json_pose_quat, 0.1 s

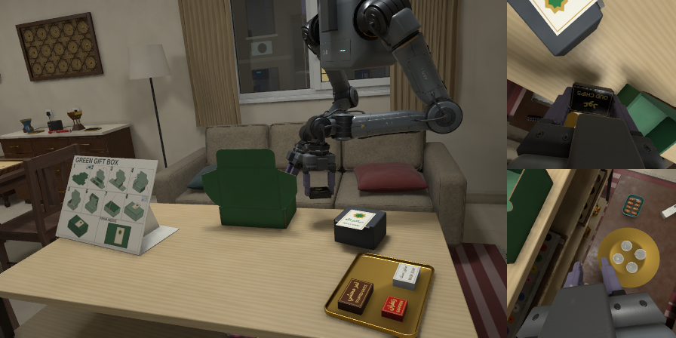R 267 -102 52, 51 -1 -86, -2 -100 0, 36. L 278 224 113, 9 10 -99, 98 -16 7, 69. Base. Camera 745 1258 545, -23 -93 -29, -96 27 -10
{"right": {"position": [0.267, -0.102, 0.052], "rotation": [0.002, 0.965, -0.011, 0.262], "gripper": 0.036}, "left": {"position": [0.278, 0.224, 0.113], "rotation": [0.008, -0.759, -0.648, -0.067], "gripper": 0.069}, "base": [0.000, 0.000, 0.000]}

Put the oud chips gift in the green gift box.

{"right": {"position": [0.267, -0.102, 0.053]}, "left": {"position": [0.308, 0.174, 0.113], "rotation": [0.012, -0.809, -0.584, -0.067], "gripper": 0.065}}
